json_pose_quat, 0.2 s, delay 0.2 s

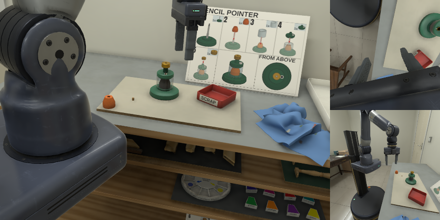R 429 -53 229, -1 0 -100, 65 76 -1, 69. Base. Camera -215 -417 451, 74 47 -47, 56 -83 5
{"arm": {"position": [0.429, -0.053, 0.229], "rotation": [0.004, -0.347, -0.938, 0.003], "gripper": 0.069}, "base": [0.000, 0.000, 0.000]}

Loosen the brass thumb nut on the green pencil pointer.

{"arm": {"position": [0.505, 0.022, 0.208], "rotation": [0.005, -0.505, -0.863, 0.001], "gripper": 0.054}}
